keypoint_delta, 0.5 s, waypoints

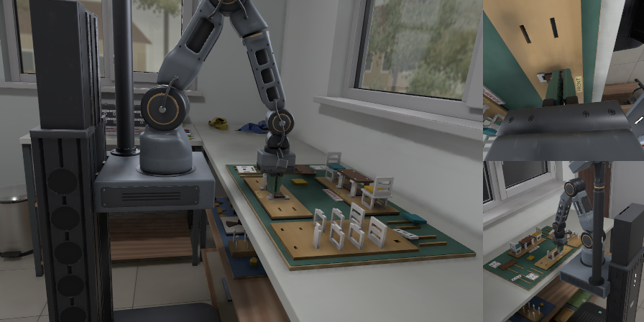R 109 311 901, 0 100 0, -98 0 -22, 5. Base. Camera 372, 2 26 97, 100 -6 0

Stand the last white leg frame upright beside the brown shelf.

R499501500510500501491500497 B500500500
